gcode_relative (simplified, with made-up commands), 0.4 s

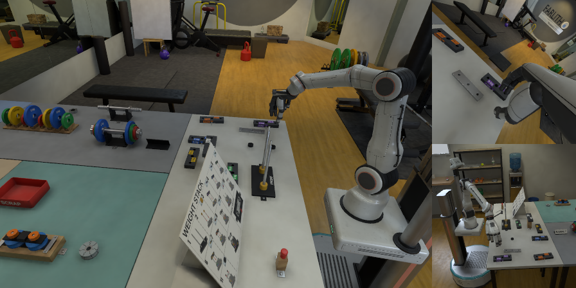R 439 -475 113, 4 -2 -100, 32 -95 3, 50, tips 21 31 177, 34 102 178, 9 102 178, -14 57 94, -30 56 85. Base. Camera 548 889 807, 14 -82 -56, -98 -18 3

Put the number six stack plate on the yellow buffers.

G91 G1 X1.5 Y-51.6 Z-20.1 A-3.9 B1.2 C-12.1 S50.0
